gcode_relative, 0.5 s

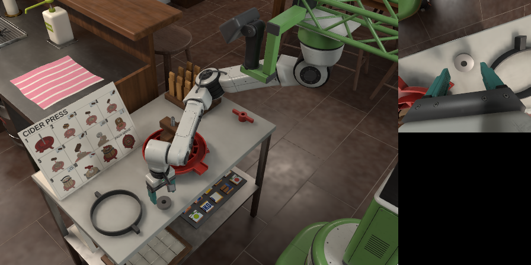R 582 475 64, 0 0 -100, 12 99 0, 72. Base. Camera -80 1005 1172, 49 -54 -69, -74 -67 0

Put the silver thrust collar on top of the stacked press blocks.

G91 G1 X0.4 Y-2.5 Z-39.8
